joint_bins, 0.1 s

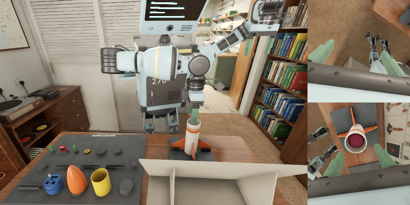R joints 116 13 -97 85 -76 88 -2, 470 -16 212, 0 1 -100, 96 -29 0, 72. L joints 3 118 42 106 -53 109 -145, 316 393 421, 0 0 -100, 0 -100 0, 110. Torso joints 501. Base. Camera 910 -275 521, -87 20 -45, 23 97 -2

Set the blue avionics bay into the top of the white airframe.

128 142 127 136 126 129 123 167 128 128 128 128 128 128 128 255 128 128 128 128
